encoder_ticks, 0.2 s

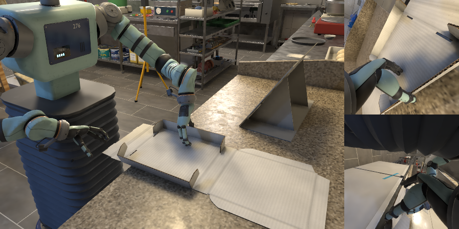R joints -15 45 -34 136 47 -35 -67, 270 -110 10, 73 18 -66, -17 98 9, 76, tips 13 -6 105, 18 81 107, 4 84 105. L joints 48 28 -41 88 75 -89 -9, 520 83 25, 21 29 -93, -19 95 25, 64, tips 11 1 105, 16 -76 106, 3 -75 105. Torso joints 260. Base. Camera 876 -640 516, -45 77 -45, 86 50 -1
1883,2560,1658,3598,2579,1647,1284,76,13,-6,105,18,81,107,4,84,105,2598,2363,1583,3053,2900,1033,1941,64,11,1,105,16,-76,106,3,-75,105,260,0,0,2048

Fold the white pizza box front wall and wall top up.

1887,2560,1658,3598,2583,1642,1289,76,13,-6,105,18,84,105,4,84,105,2601,2356,1572,3035,2888,1029,1944,51,12,-2,106,18,-77,106,3,-77,105,259,0,0,2048
